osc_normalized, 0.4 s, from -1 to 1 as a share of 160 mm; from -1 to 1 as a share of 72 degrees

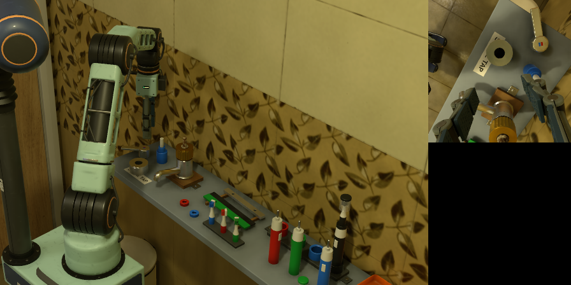R 481 303 165, -1 0 -100, 77 64 0, 66. Base. Camera -740 -1078 1181, 64 58 -50, 69 -73 3

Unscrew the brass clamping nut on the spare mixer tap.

[0.175, -0.340, 0.152, -0.005, -0.001, -0.548, 0.04, 0.000, 0.000, 0.000]
